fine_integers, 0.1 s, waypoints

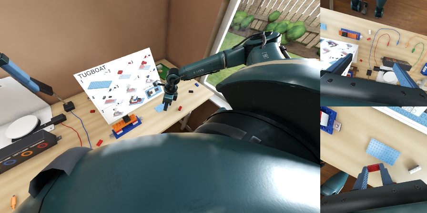R 370 -305 831, 0 15 -99, 64 -76 -12, 31. L 426 143 1170, 0 0 -100, 0 100 0, 110. Base. Head -37 54. Camera 88 -45 1348, 47 -36 -80, -61 -79 0
37000,-30503,83114,-28207,-10116,-853,3080,42606,14274,117049,30,-31411,5,11000,0,0,0,-6528,9338

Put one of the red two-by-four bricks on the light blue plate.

38549,-32387,82716,-29364,-4624,-1747,0,42613,14277,116990,32,-31408,2,11000,-50,-19,-1,-6404,9250
